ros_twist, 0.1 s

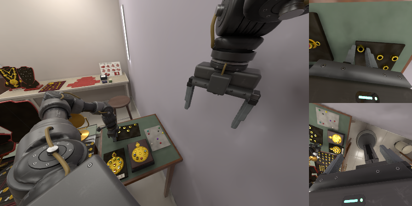R 380 75 538, 0 0 -100, 0 -100 0, 110. L 333 622 27, 0 0 -100, 70 72 0, 29. Base. Camera 119 56 716, 65 52 -56, 62 -78 0

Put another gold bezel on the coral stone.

right_twist: {linear: {x: 0.000, y: 0.000, z: 0.000}, angular: {x: 0.00, y: 0.00, z: 0.00}}
right_gripper: {position: 0.110}
left_twist: {linear: {x: 0.005, y: 0.005, z: -0.006}, angular: {x: 0.00, y: 0.00, z: 0.00}}
left_gripper: {position: 0.029}
cmd_vel: {linear: {x: 0.000, y: 0.000}, angular: {z: 0.00}}
